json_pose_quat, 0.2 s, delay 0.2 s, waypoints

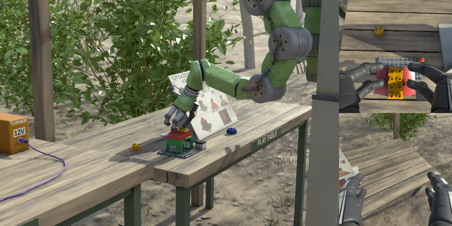R 354 -618 289, 77 -26 -58, -31 -95 1, 126, tips 18 -74 147, 18 74 147, -18 74 147, -18 -74 147. L 476 164 98, 43 6 -90, 12 -99 0, 42, tips 18 29 131, 18 -29 131, -18 -30 131, -18 30 131. Base. Camera -782 1722 585, 62 -75 -21, -77 -64 0
{"right": {"position": [0.354, -0.618, 0.289], "rotation": [0.078, 0.878, -0.136, 0.453], "gripper": 0.126, "thumb": [0.018, -0.074, 0.147], "index": [0.018, 0.074, 0.147], "middle": [-0.018, 0.074, 0.147], "ring": [-0.018, -0.074, 0.147]}, "left": {"position": [0.476, 0.164, 0.098], "rotation": [0.015, -0.973, -0.060, -0.222], "gripper": 0.042, "thumb": [0.018, 0.029, 0.131], "index": [0.018, -0.029, 0.131], "middle": [-0.018, -0.030, 0.131], "ring": [-0.018, 0.030, 0.131]}, "base": [0.000, 0.000, 0.000]}

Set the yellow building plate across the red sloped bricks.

{"right": {"position": [0.353, -0.618, 0.289], "rotation": [0.076, 0.880, -0.130, 0.451]}, "left": {"position": [0.476, 0.164, 0.130], "rotation": [0.014, -0.973, -0.056, -0.222], "index": [0.018, -0.029, 0.130]}}
